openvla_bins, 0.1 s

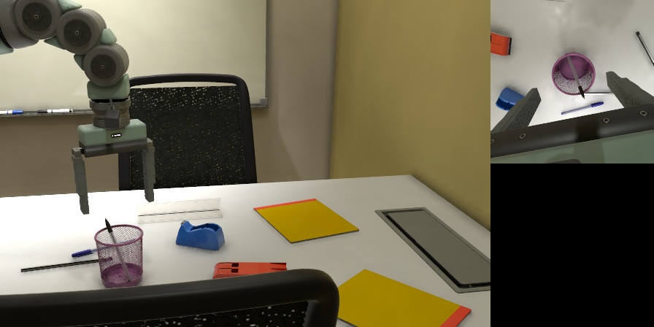R -236 68 1004, 0 95 31, -88 15 -46, 110. Base. Camera 535, 0 -95 -31

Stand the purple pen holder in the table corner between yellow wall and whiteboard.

127 136 130 128 128 128 255 128 128 128
